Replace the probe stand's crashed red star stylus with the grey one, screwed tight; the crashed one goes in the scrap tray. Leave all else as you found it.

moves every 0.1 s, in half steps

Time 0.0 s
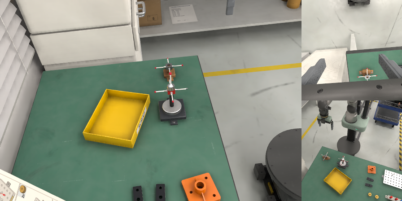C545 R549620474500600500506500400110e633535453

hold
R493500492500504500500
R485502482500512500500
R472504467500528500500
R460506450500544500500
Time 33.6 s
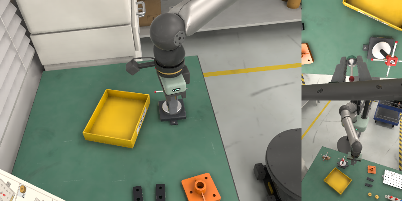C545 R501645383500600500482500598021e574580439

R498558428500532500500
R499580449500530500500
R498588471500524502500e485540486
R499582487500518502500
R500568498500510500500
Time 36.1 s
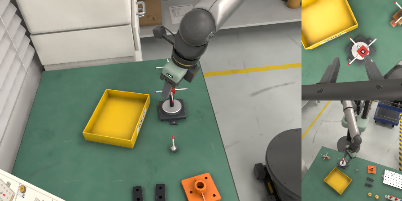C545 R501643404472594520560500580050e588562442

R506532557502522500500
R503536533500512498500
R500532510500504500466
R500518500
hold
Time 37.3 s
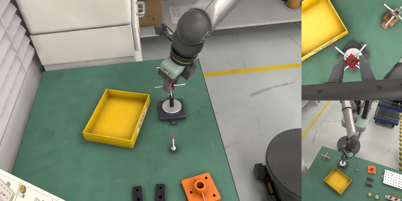C545 R501646410474594522566500575030e588561444

R451470499500494500500
R420488501500490500500
R406500500500488500500
R404504499502486502500
R406520500502486502500
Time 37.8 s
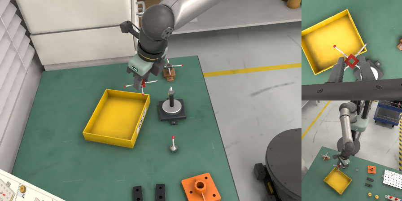C545 R478643410472594520557500582030e576577439

R414538499500486502500
R437554498500488502500
R464562498502492502500
R482552498502494502500
R492538500500496500500
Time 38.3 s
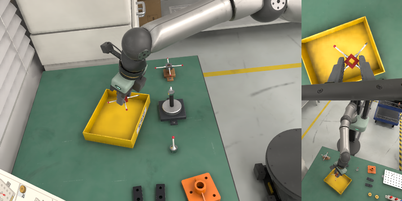C545 R466656410470594518550500586030e567598433

R498520502
hold
hold
hold
hold
R500512500
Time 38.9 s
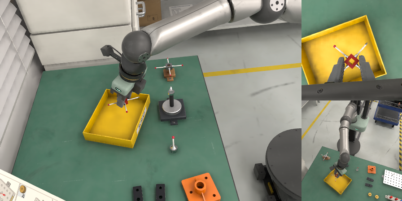C545 R465658410470594517550500587030e567599433

R500528500
R500544500
R500548500
R500542500
R500530500500500500520
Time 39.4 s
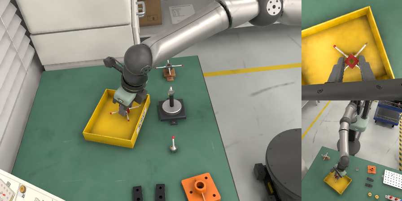C545 R465668410471594517550500587030e566602434

R500514500
hold
hold
hold
hold
R500486500
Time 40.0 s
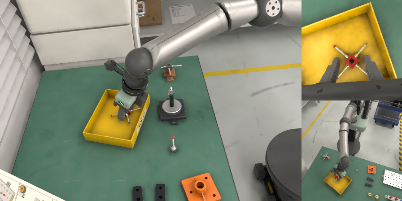C545 R465671410470594517550500587050e566603434

R500468500
R503448503
R510440512
R528448539498504498500
R549468564495508493500e525418573
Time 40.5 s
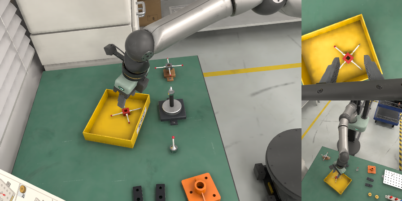C545 R468658414471594517551500586050e569592438

R560484579494510490500e528424584
R563496577492510488500
R565502576489512485500
R564502580489512483500
R562500579489512483500
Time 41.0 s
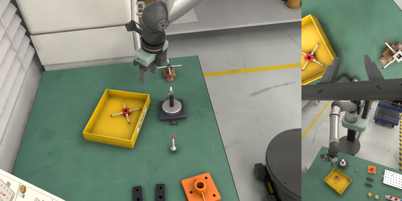C545 R486656436484598512560500580050e577575459

R561500575487510485500
R557502568487508485500
R549500558489506485500
R536500543490504488500
R525500528492504490500
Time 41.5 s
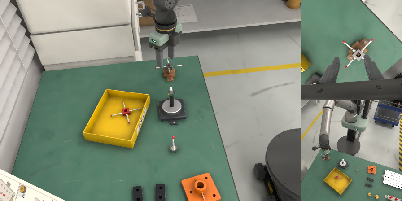C545 R499656452496600503565500576050e585569474

R513502513
R505502507498500498500
hold
hold
hold
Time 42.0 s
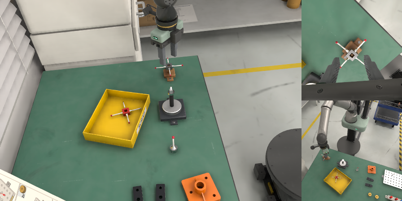C545 R502657455500600500566500575050e585570476

R500508500
R500520500
R500530500
R500534502500502500500
R500528502
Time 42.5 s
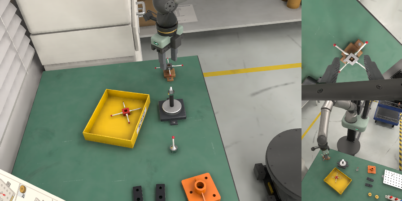C545 R502663455500600500566500575050e584572476

R500520500
R500510500
hold
hold
R500500500500500500466
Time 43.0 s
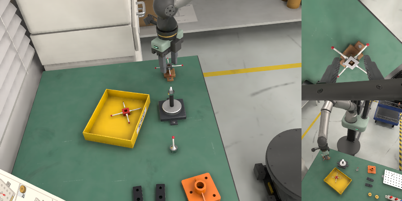C545 R502665455500600500567500575050e583573476

hold
hold
hold
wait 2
R500486500
R500470498
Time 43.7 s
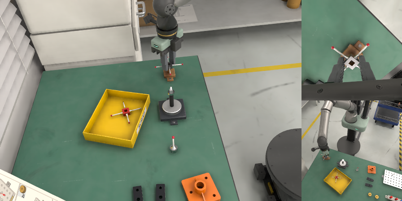C545 R502663455500600500567500575030e583572476

R501450494
R499436487
R500426463
R500430436
R498450416
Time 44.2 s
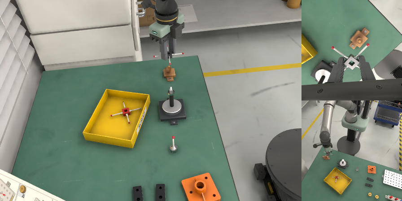C545 R502645445500600500566500575030e586566471

R499474402
R499490393
R500498391
R501500404
R502502418
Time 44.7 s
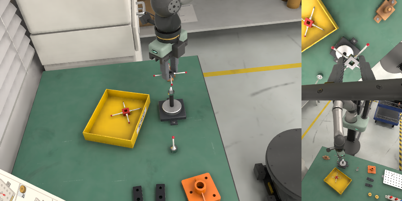C545 R502643417500600500567500575030e582568456

R500508445
R499512467e488514489
R499508485
hold
hold
hold
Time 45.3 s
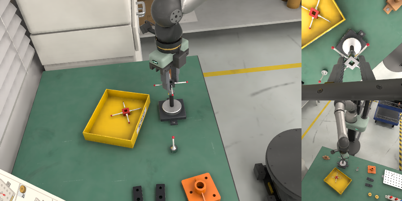C545 R502645410500600500567500575030e580570453

R500502500
R500506500500498500500
R500508500
R500508500
R500510500
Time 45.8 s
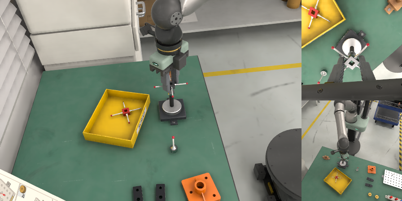C545 R502646410500600500566500575030e580571453

R500510500
R500510500
R500510500
R500510500
R500510500
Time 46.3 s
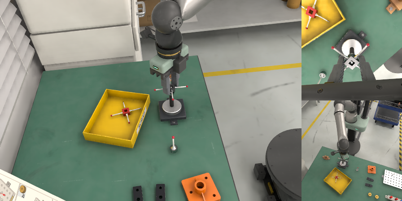C545 R502649410500600500566500575030e579571453

R500510500
R500510500
R500510500
hold
hold
